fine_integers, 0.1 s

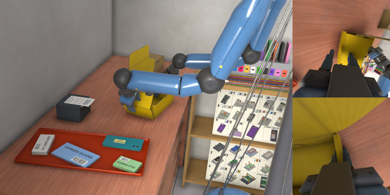R 542 -90 22, 49 0 -87, 1 -100 0, 14. L 515 193 87, 11 -63 -77, 1 -77 63, 46. Base. Camera -100 1321 725, 40 -81 -43, -89 -46 4
54151,-9002,2190,30404,116,7899,1377,51548,19253,8676,24524,650,1308,4591,0,0,0

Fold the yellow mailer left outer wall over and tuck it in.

54354,-9057,857,30346,40,8167,1211,51775,16665,9055,24497,687,1378,4599,-4,2,-5
